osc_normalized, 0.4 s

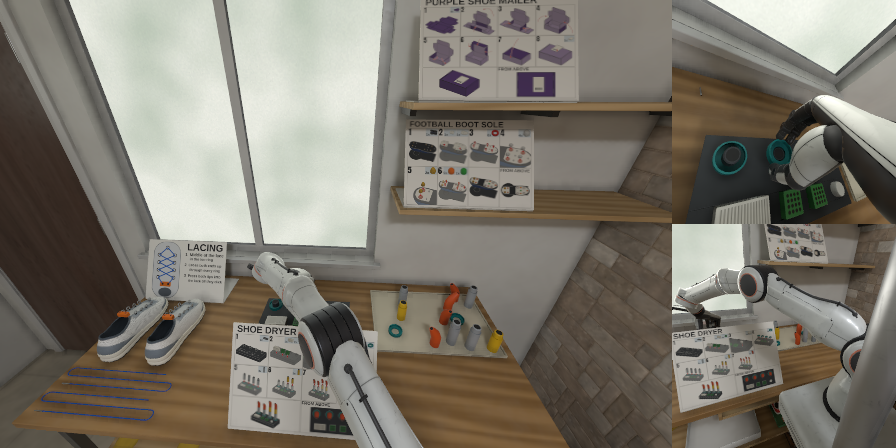R 782 392 104, 1 1 -100, 88 -48 0, 48, tips 22 31 177, 34 99 178, 9 101 178, -14 60 80, -31 60 72. Base. Camera 34 166 853, 88 7 -46, 8 -100 0

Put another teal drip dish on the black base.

[0.002, 0.007, -0.058, 0.000, 0.000, 0.000, 0.52, 0.007, 0.006, 0.001, 0.000, 0.000, 0.000, -0.006, 0.008, 0.005, 0.002, 0.010, -0.005, 0.000, 0.000, 0.000, 0.000, 0.000, 0.000]
